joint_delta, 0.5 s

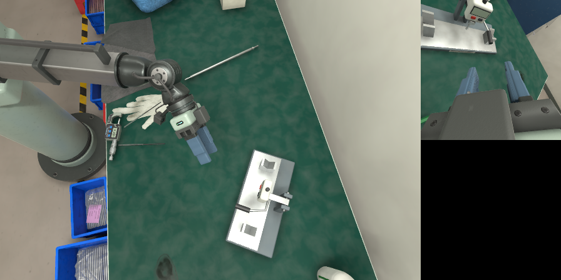R joints -70 94 150 169 -46 -59 6, 497 837 192, 77 31 -55, 63 -39 67, 46. Camera 685 824 781, -35 4 -93, 17 99 -2

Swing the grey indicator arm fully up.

R528472514514485575470500
